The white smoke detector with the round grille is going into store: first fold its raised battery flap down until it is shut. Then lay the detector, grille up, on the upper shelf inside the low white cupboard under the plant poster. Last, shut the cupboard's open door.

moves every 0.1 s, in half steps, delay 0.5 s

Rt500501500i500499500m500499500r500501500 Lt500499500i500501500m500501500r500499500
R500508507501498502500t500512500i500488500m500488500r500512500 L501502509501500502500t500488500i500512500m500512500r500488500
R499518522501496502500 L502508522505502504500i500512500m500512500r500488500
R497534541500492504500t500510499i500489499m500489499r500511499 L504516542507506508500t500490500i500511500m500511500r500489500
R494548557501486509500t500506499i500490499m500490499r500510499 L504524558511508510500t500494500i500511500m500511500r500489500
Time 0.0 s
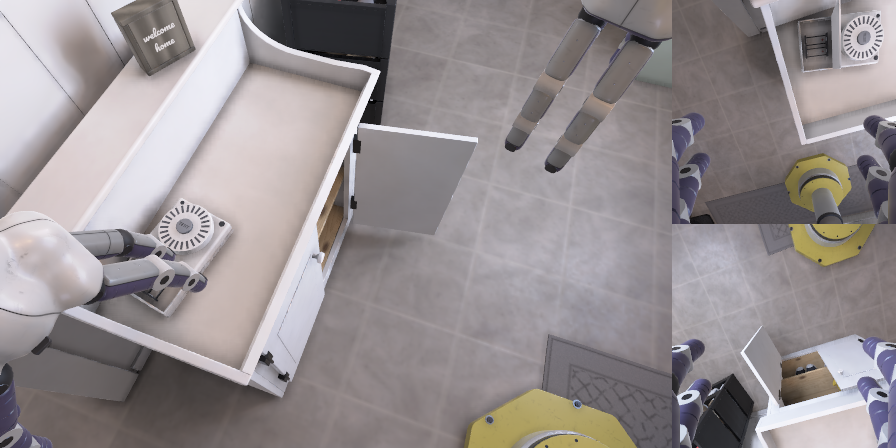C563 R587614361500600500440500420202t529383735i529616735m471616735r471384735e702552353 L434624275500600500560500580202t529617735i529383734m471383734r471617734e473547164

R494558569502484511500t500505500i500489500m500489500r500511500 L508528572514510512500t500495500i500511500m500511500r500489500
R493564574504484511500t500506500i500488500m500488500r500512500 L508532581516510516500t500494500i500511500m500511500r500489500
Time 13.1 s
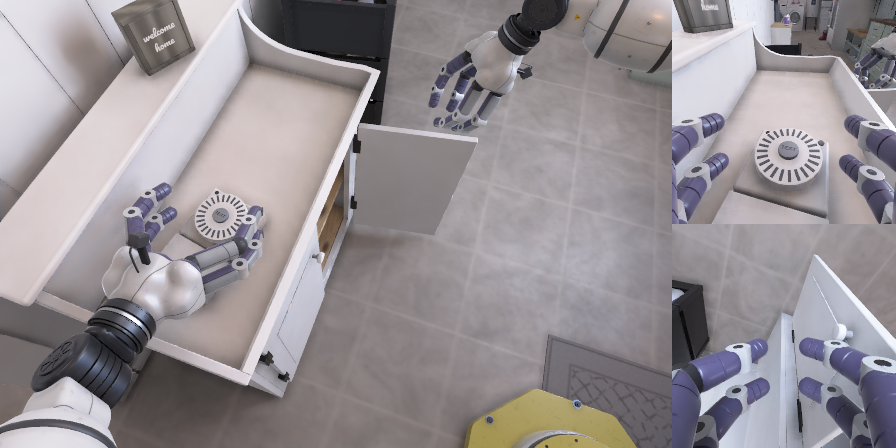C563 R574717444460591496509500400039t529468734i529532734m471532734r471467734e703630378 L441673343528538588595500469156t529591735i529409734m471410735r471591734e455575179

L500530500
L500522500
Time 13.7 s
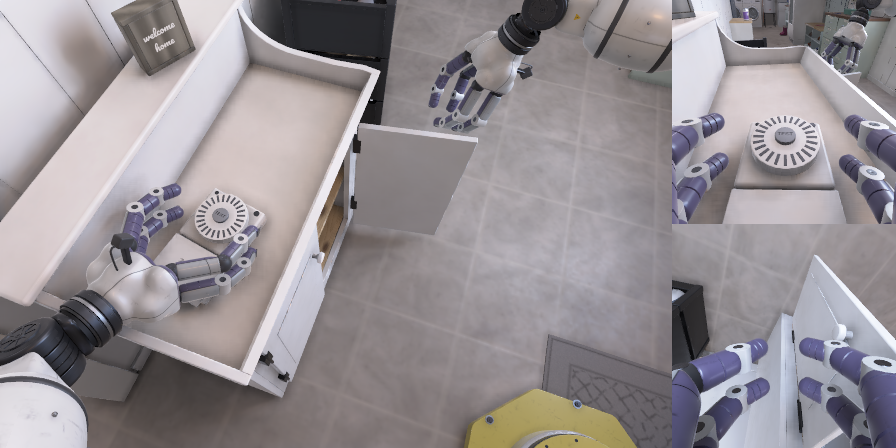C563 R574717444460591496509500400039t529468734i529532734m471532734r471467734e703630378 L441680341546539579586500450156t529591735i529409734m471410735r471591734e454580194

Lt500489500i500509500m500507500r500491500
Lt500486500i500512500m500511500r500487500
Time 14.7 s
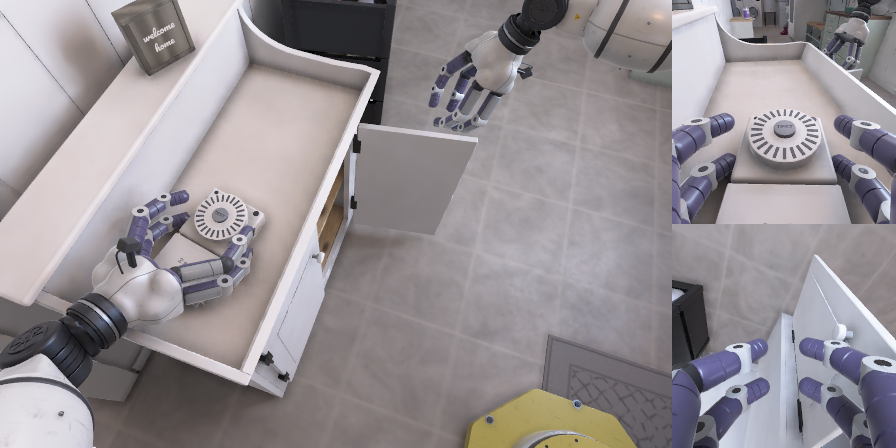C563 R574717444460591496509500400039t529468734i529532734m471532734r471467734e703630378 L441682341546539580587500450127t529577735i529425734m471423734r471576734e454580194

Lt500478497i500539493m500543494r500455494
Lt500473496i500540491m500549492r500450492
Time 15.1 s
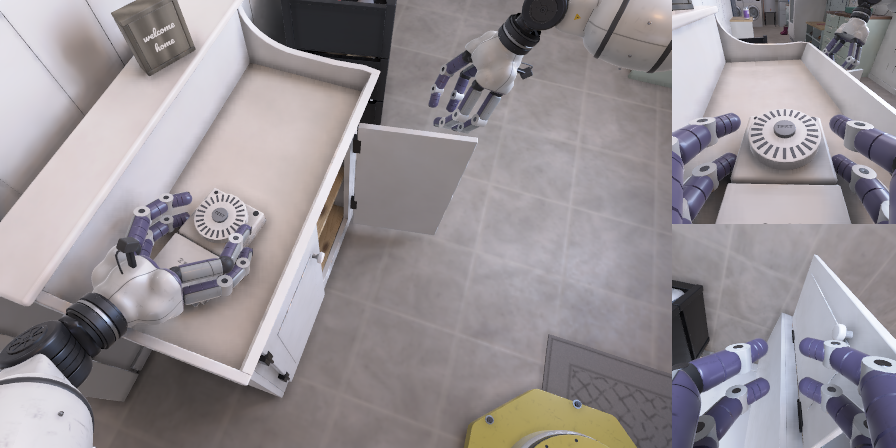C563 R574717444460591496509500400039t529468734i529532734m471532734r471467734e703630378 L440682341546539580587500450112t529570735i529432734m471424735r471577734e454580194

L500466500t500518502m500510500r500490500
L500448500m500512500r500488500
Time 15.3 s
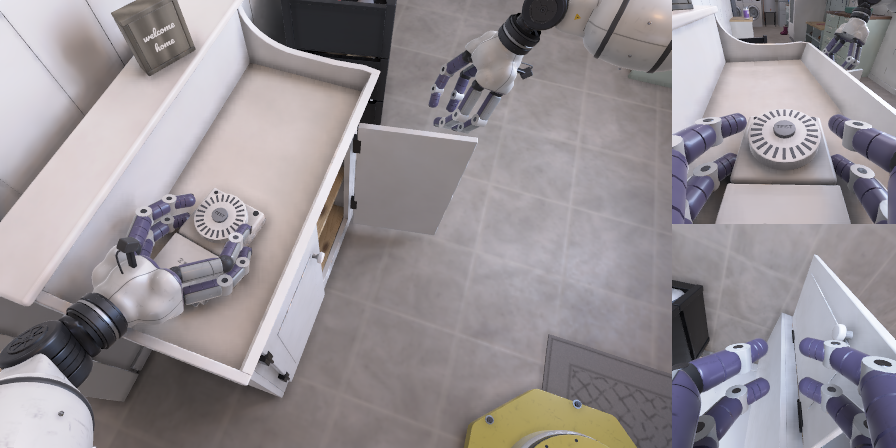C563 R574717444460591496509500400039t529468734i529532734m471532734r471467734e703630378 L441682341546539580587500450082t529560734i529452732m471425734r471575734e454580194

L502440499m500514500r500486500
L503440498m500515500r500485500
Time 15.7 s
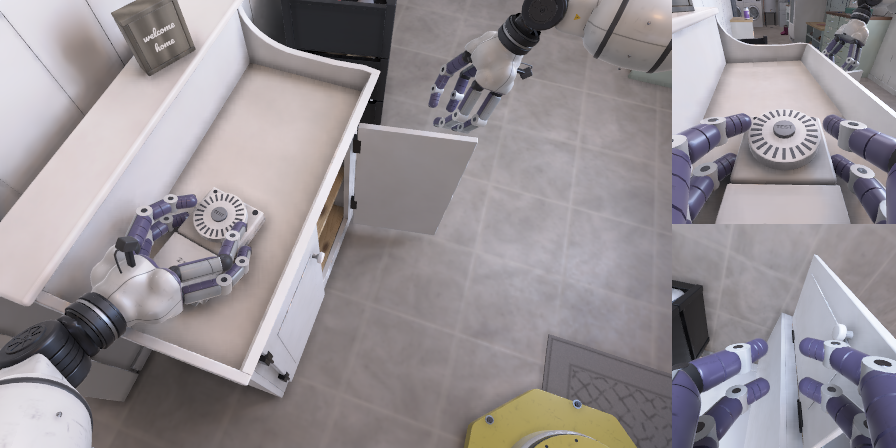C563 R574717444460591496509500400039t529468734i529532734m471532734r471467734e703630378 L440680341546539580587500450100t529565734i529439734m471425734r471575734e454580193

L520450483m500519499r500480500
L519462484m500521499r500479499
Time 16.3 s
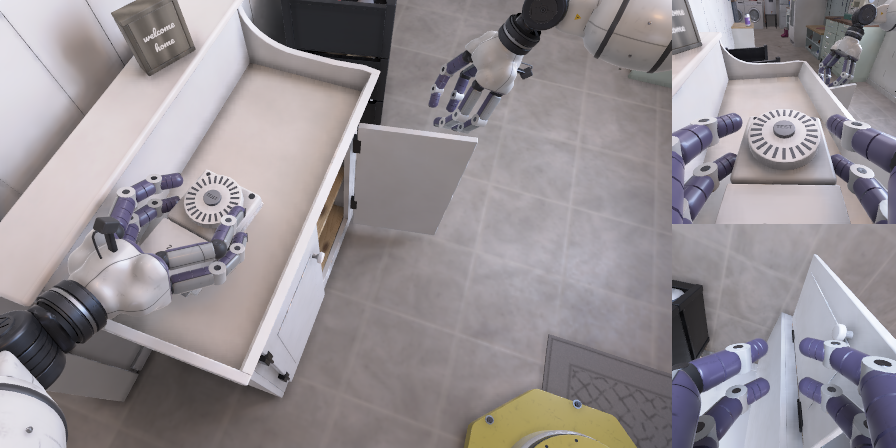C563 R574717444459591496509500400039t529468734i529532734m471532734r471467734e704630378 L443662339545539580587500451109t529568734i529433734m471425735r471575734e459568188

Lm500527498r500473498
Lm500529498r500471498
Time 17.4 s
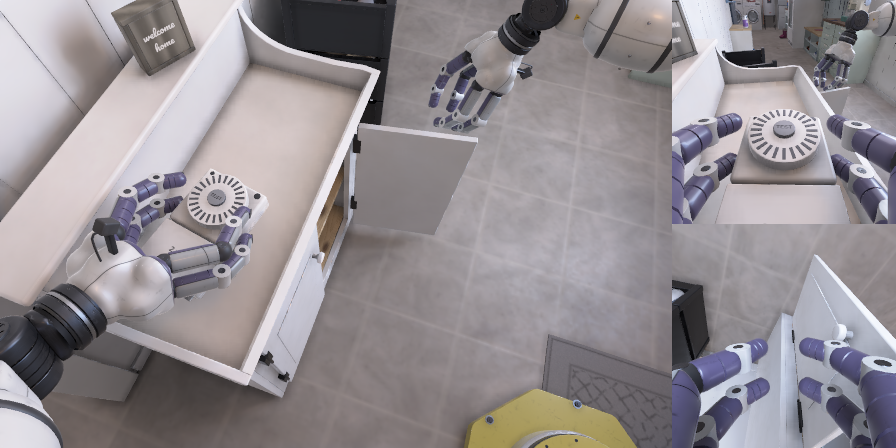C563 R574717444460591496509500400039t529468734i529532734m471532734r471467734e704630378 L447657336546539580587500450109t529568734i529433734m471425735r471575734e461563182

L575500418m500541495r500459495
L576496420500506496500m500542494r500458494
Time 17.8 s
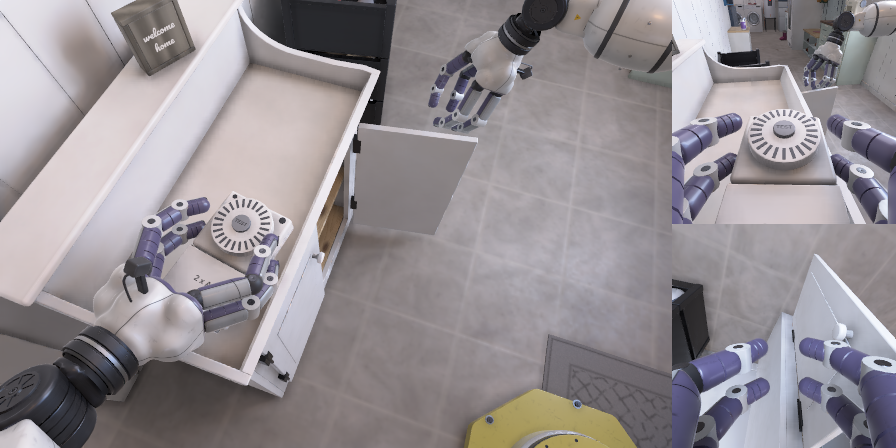C563 R574717444459591496509500400039t529468734i529532734m471532734r471467734e704630378 L461657322545538581588501452109t529568734i529433734m471425734r471574734e464560164

L578510424499504498500m500546493r500455493
L573524431501502497500m500547493r500453493
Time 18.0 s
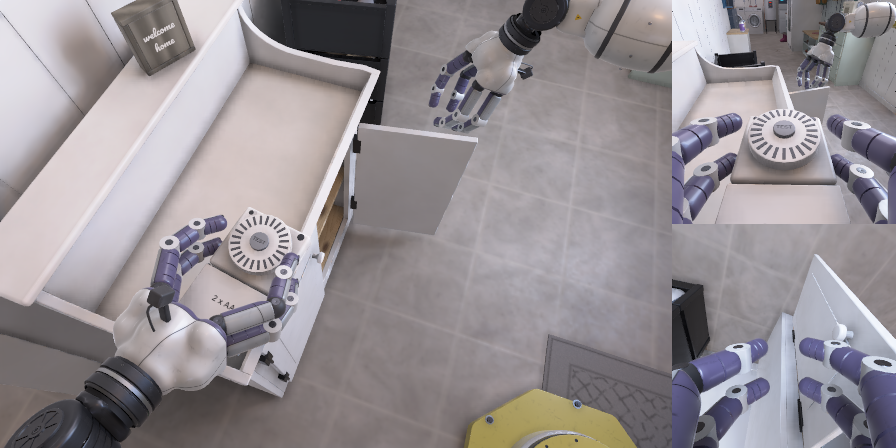C563 R574717444459591497509500400039t529468734i529532734m471532734r471467734e704630378 L469657313544537582588501452109t529568734i529433734m471426734r471574734e467559154

L572546437501502497500m500548493r500452493
L566566451499500498500m500549492r500451492
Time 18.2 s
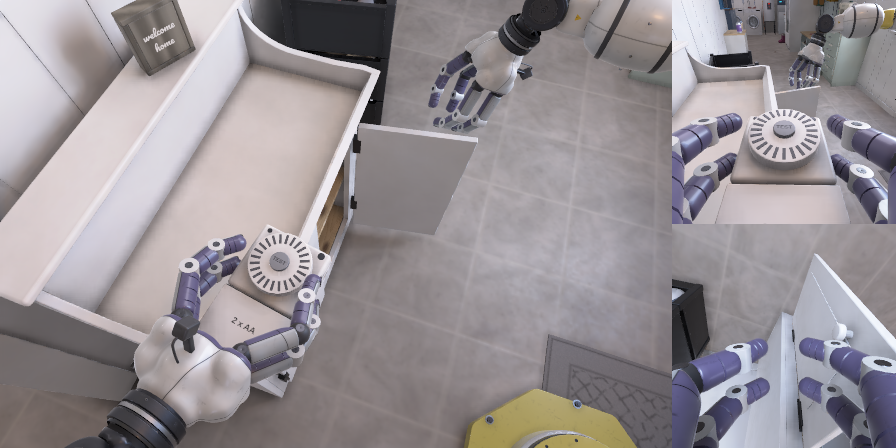C563 R574717444459591497509500400039t529468734i529532734m471532734r471467734e704630378 L478656304544536582588501452109t529568734i529433734m471426734r471574734e471557145

L558580468499498498500m500550492r500450492
L546594484499496498500m500551491r500449491
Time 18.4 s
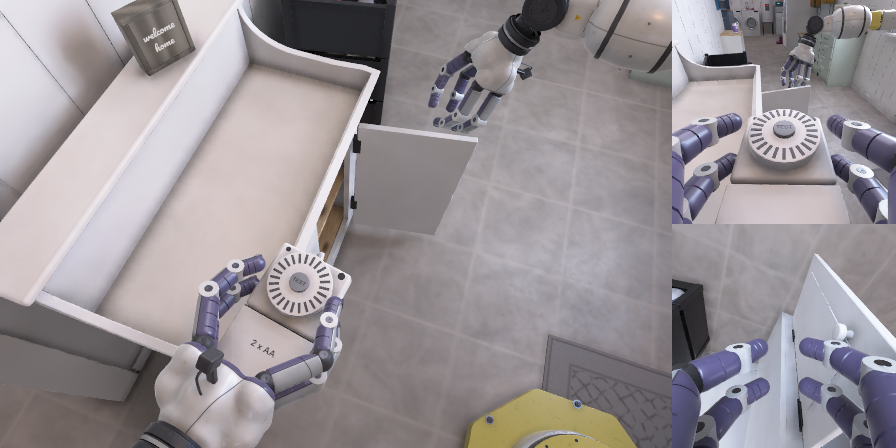C563 R574717444459591496509500400039t529468734i529532734m471532734r471467734e704630378 L486657296545536582588501452109t529568734i529433734m471426734r471574734e475555137

L531602498497494499500m500552491r500448491
L522606510496492500500m500553490r500447491
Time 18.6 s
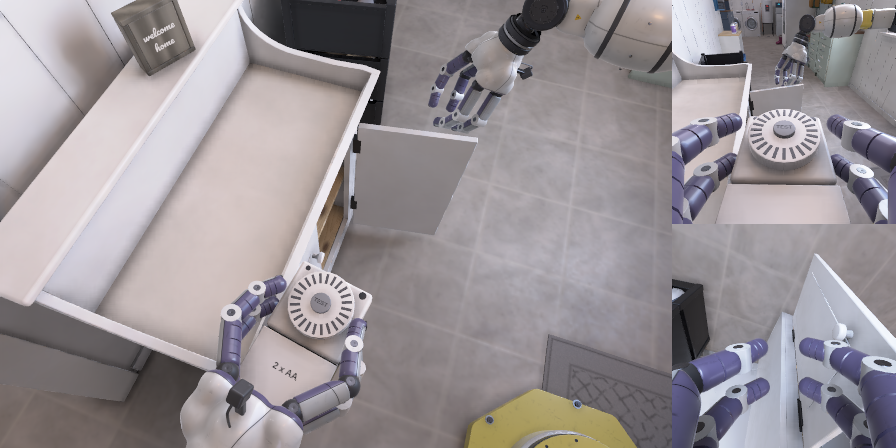C563 R574717444459591496509500400039t529468734i529532734m471532734r471467734e704630378 L494659288544535583588501453109t529568734i529433734m471426734r471574734e478555130

L516604516496492500500m500554490r500446490
L515606517496492500500m500555490r500445490
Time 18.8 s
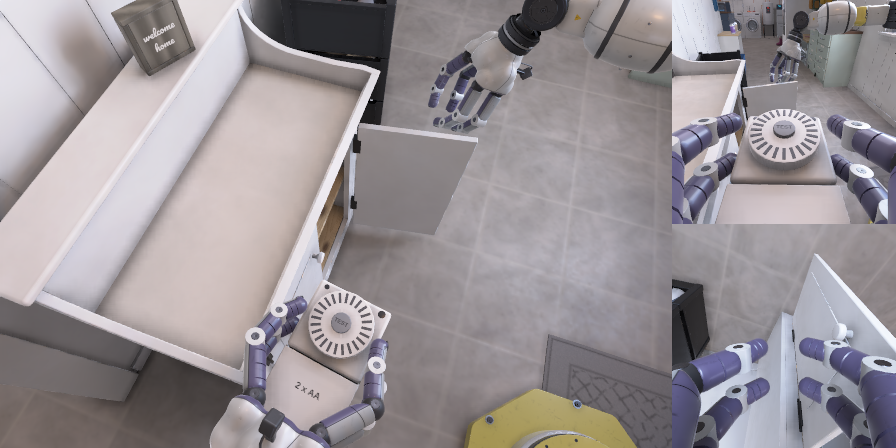C563 R574717444459591496509500400039t529468734i529532734m471532734r471467734e704630378 L501666283543534584589501454109t529568734i529433734m471426734r471574734e478560124

L514602520496492500500m500556490r500444490
L514592520496490500500e474602515
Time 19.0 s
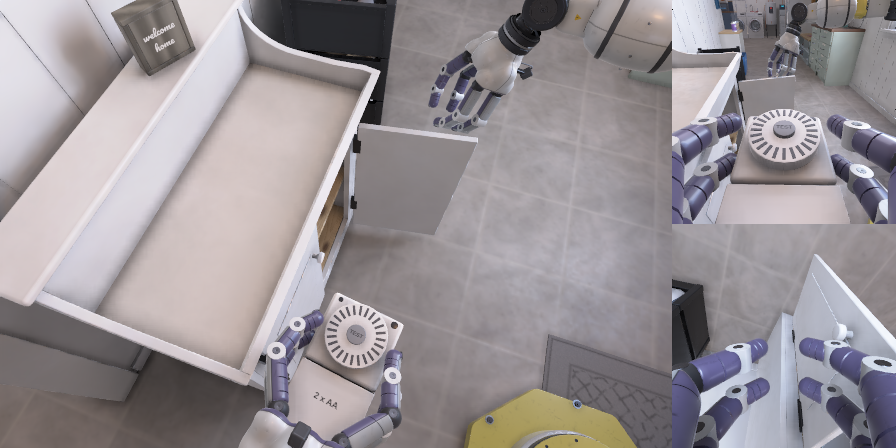C563 R574717444459591497509500400039t529468734i529532734m471532734r471467734e704630378 L508679281540533585590501457109t529568734i529433734m471426734r471574734e470578120

L511586519496490500500e478586522
L509572520497490502500
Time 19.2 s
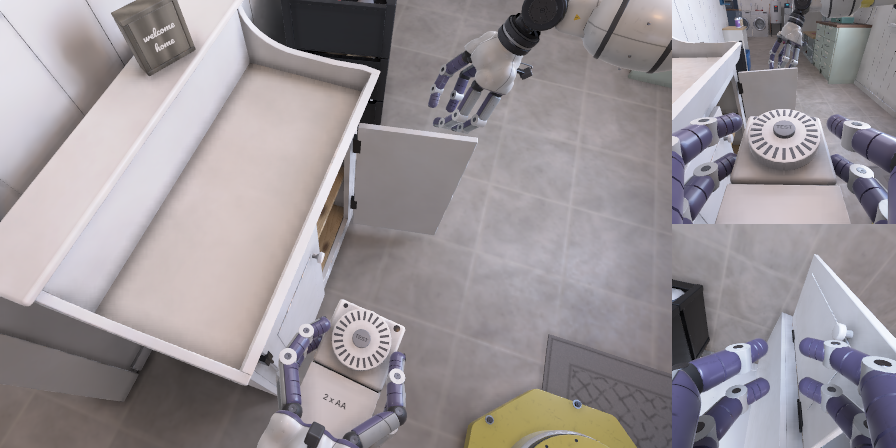C563 R574717444459591496509500400039t529468734i529532734m471532734r471467734e703630378 L509688282538534586591501459109t529568734i529433734m471426734r471574734e467585119

L506558522497488502500
L503550521496486500500
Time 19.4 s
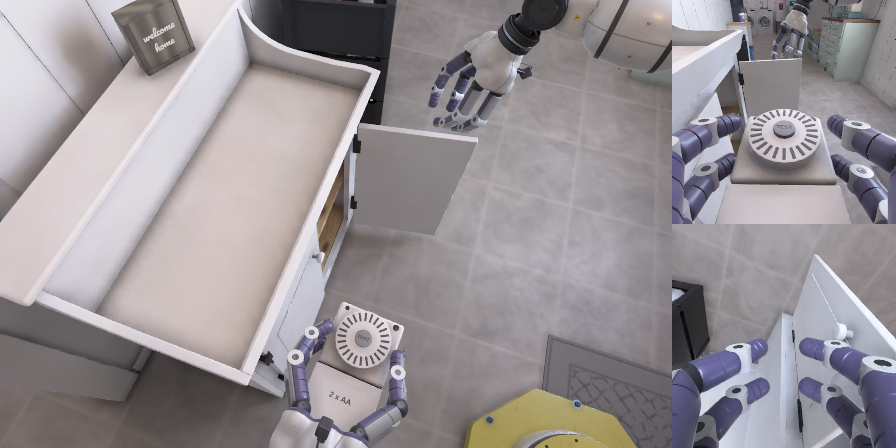C563 R574717444460591497509500400039t529468734i529532734m471532734r471467734e703630378 L511700285536534587592500462109t529568734i529433734m471426734r471574734e462600120

L502548522496486500500
L501546530498484501500
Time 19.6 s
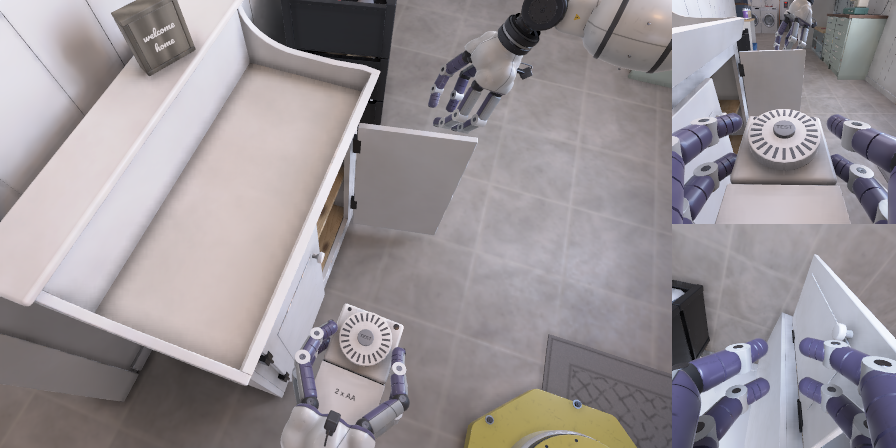C563 R574717444460591497509500400039t529468734i529532734m471532734r471467734e703630378 L513711287533534588594500465109t529568734i529433734m471426734r471574734e459612122

L504542537498482501500
L505540539498480501500
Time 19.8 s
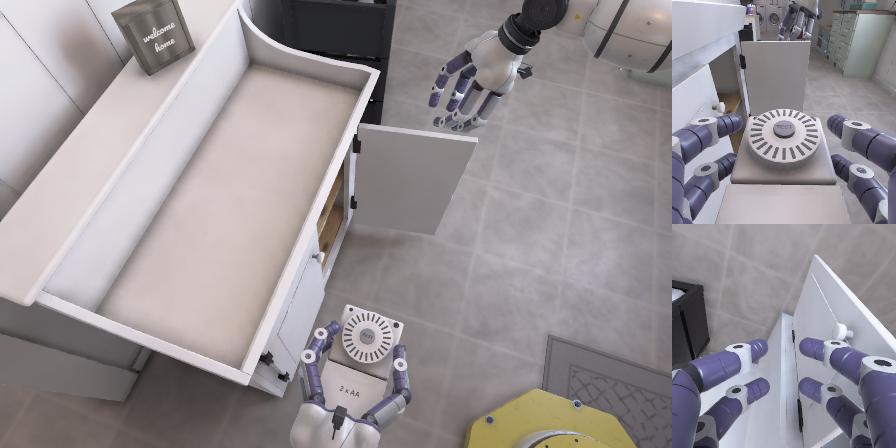C563 R574717444460591496509500400039t529468734i529532734m471532734r471467734e703630378 L514719290531534589595500467109t529568734i529433734m471426734r471574734e457621125

L505538548498476501500
L505538564497468499500
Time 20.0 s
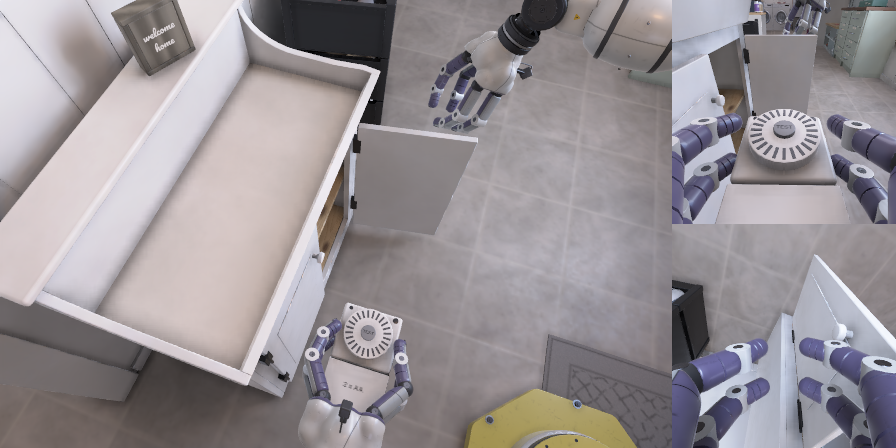C563 R574717444460591496509500400039t529468734i529532734m471532734r471467734e703630377 L515726293526535590596499473109t529568734i529433734m471426734r471574734e455630130

L505532576496462500500e498606594
L505522576496462500500e501596611
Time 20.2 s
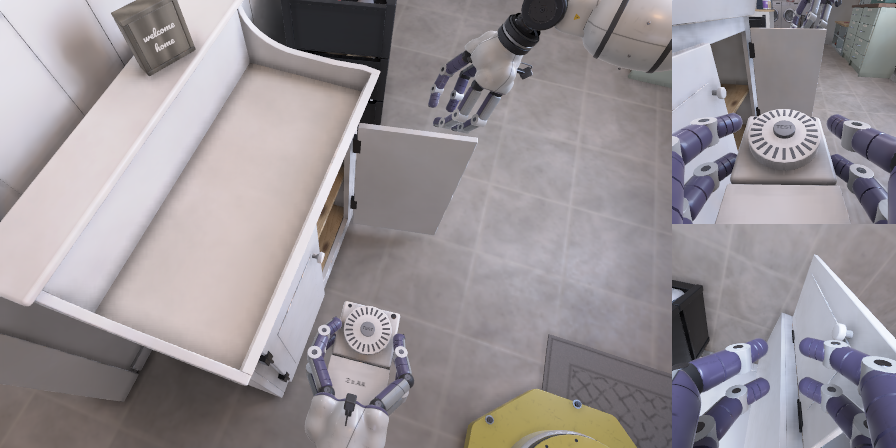C563 R574717444460591496509500400039t529468734i529532734m471532734r471467734e703630377 L516730296522535591597499477109t529568734i529433734m471426734r471574734e454634132

L505512571498464501500e503576626
L504508574498464501500e507566642
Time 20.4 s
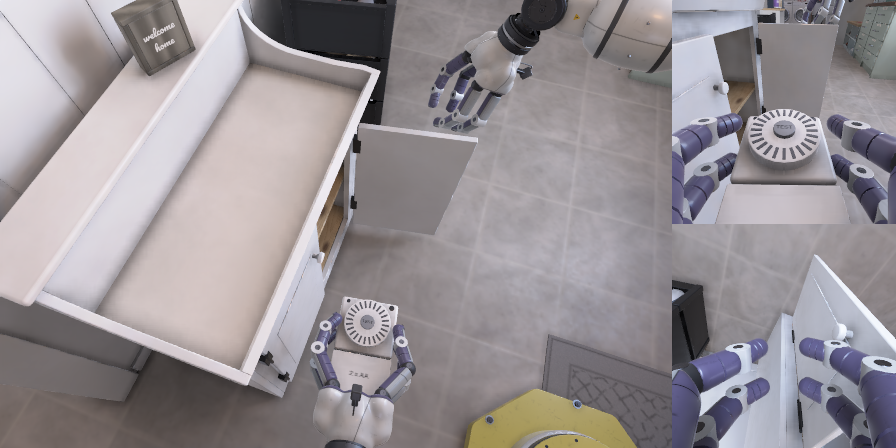C563 R574717444460591496509500400039t529468734i529532734m471532734r471467734e703630377 L516735302514535593599500486109t529568734i529433734m471426734r471574734e453647140

L505508579498464501500e519566649
L505508579498464501500e533570646
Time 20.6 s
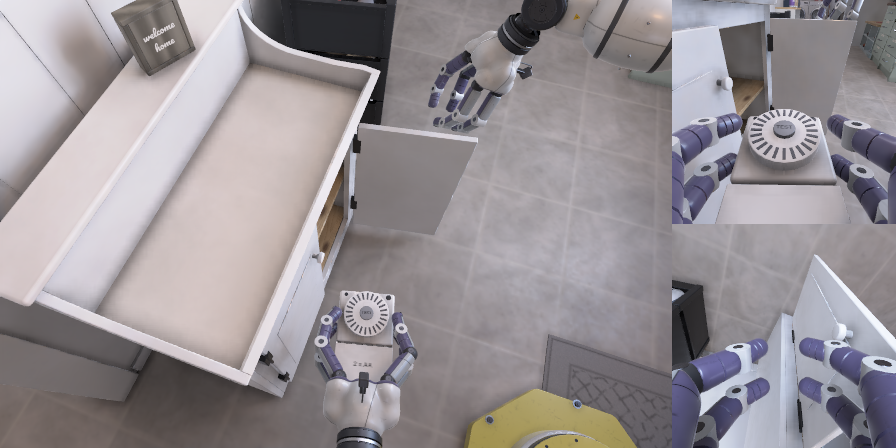C563 R574717444460591496509500400039t529468734i529532734m471532734r471467734e703630377 L517739310503535593600499498109t529568734i529433734m471426734r471574734e452658150

L505508579498462501500e544572641
L505508579497462499500e557570639
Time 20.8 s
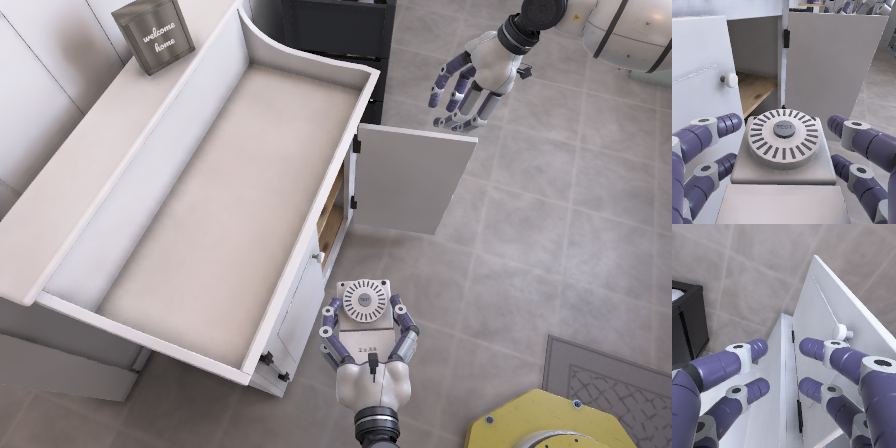C563 R574717444460592496509500400039t529468734i529532734m471532734r471467734e703630378 L517741316493536593600499508109t529568734i529433734m471426734r471574734e452663156

L505508583498462501500e566564640
L506508585498460501500e574552644
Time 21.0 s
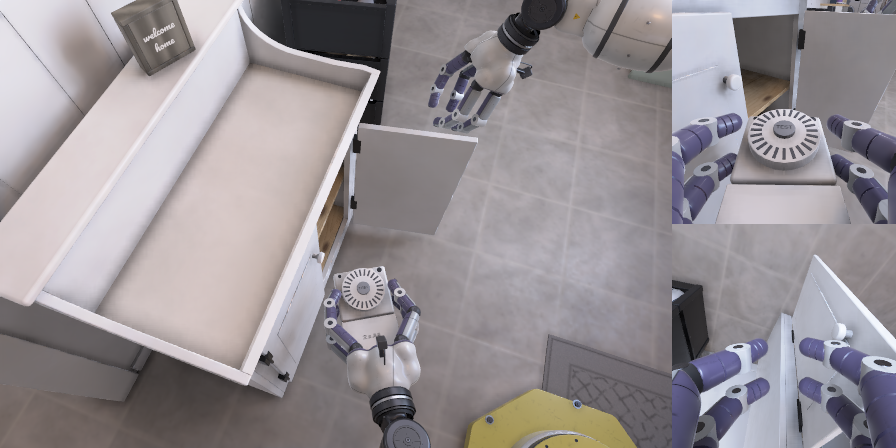C563 R574717444460592496509500400039t529468734i529532734m471532734r471467734e703630377 L517742324481536591598499520109t529568734i529433734m471426734r471574734e453670171

L505508583500460500500e578530651
L505508587500460500500e582506658
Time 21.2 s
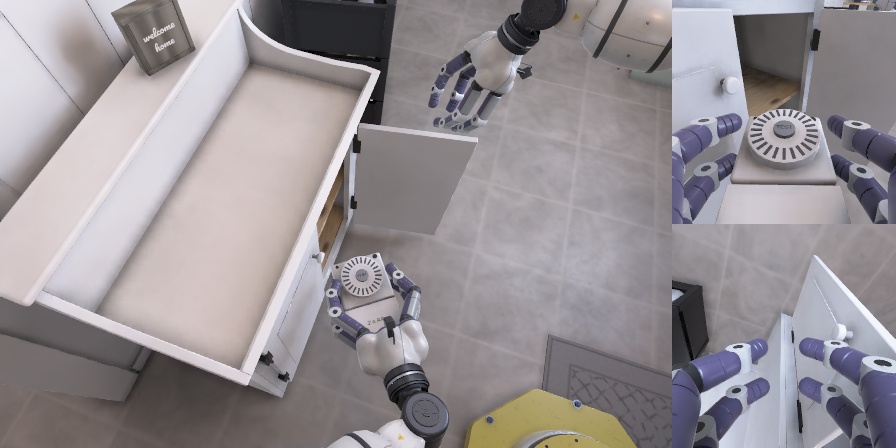C563 R574717444460592496509500400039t529468734i529532734m471532734r471467734e703630377 L518744335468537587594499535109t529568734i529433734m471426734r471574734e459681194

L504508589497460499500e586486656
L504504589497460499500e594478647
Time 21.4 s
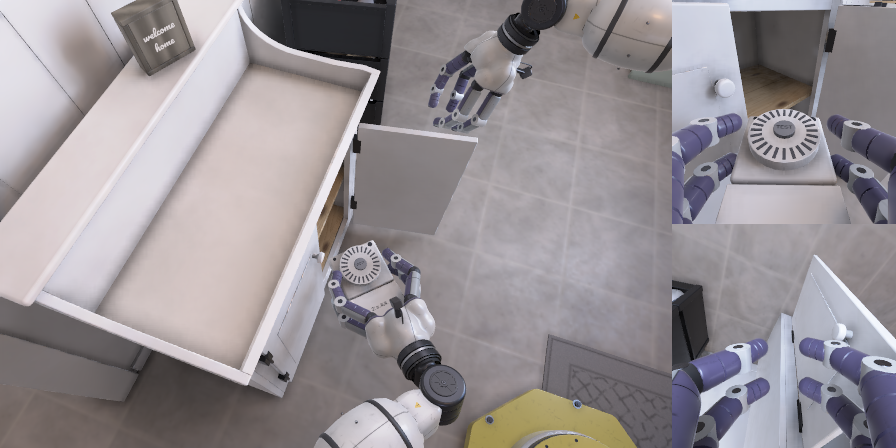C563 R574717444460592496509500400039t529468734i529532734m471532734r471467734e703630377 L518745341459538583590499545109t529568734i529433734m471426734r471574734e462685202

L505504587499460498500e602492625
L505506583499462498500
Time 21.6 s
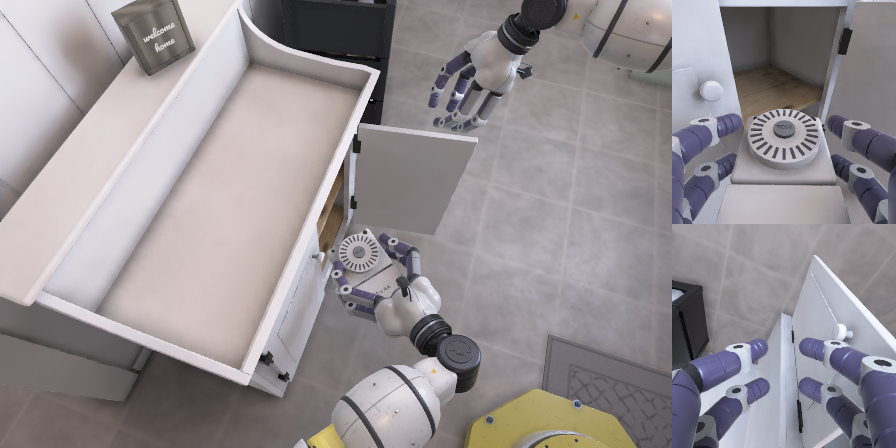C563 R574717444460592496509500400039t529468734i529532734m471532734r471467734e703630377 L518746350448538576583500557109t529568734i529433734m471426734r471574734e469691217

L504506574498468497500
L503502556499476498500
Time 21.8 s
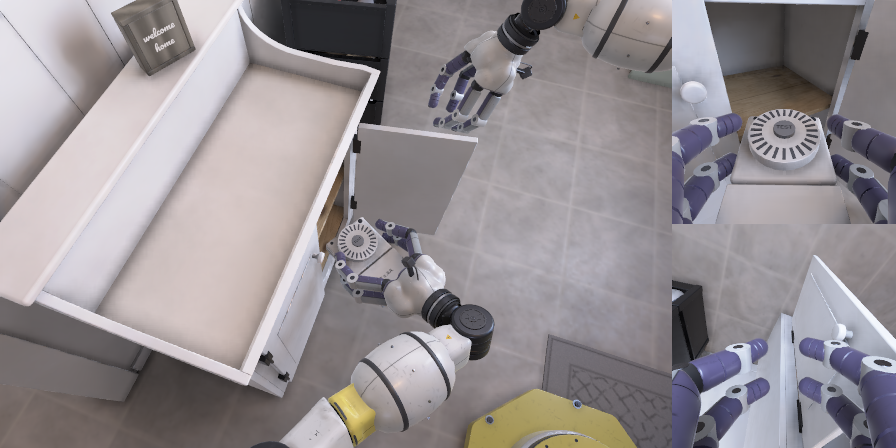C563 R574717444460592496509500400039t529468734i529532734m471532734r471467734e703630377 L518748359438538568574499568109t529568734i529433734m471426734r471574734e478692234

L500502535501486497500
L499504517501494497500
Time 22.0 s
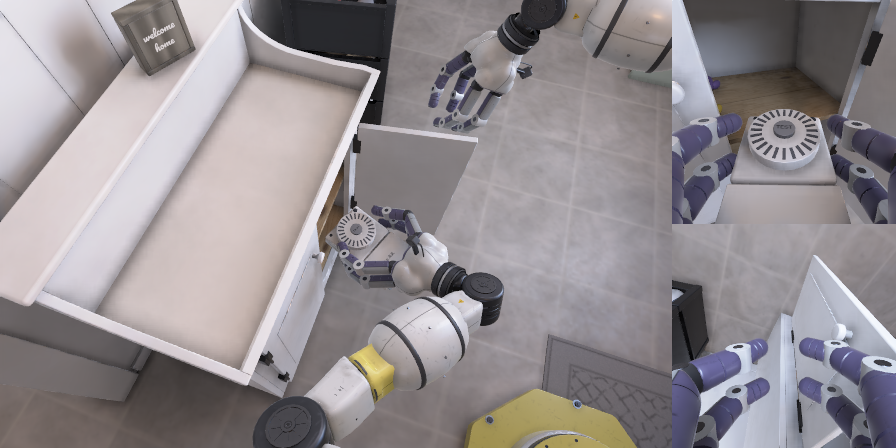C563 R574717444460592496509500400039t529468734i529532734m471532734r471467734e703630377 L518749369428538558563500578109t529568734i529433734m471426734r471574734e488690250

hold
hold
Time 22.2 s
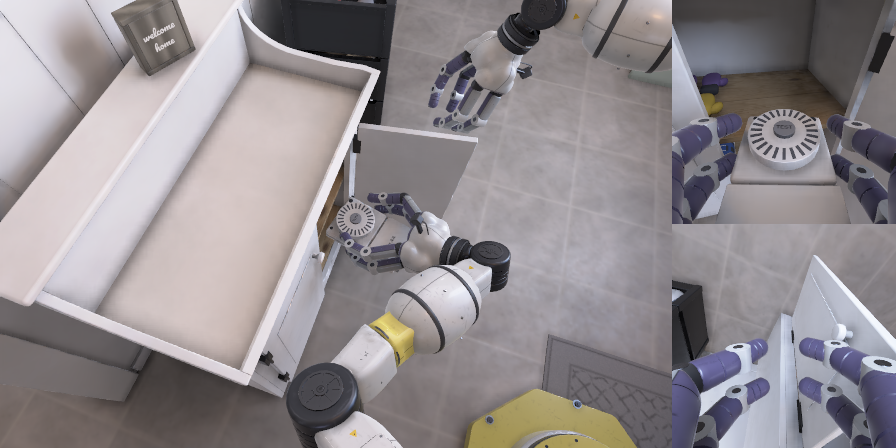C563 R574718444460592496509500400039t529468734i529532734m471532734r471467734e703630377 L519750380418538544547501588109t529568734i529433734m471426734r471574734e506691267

hold
hold
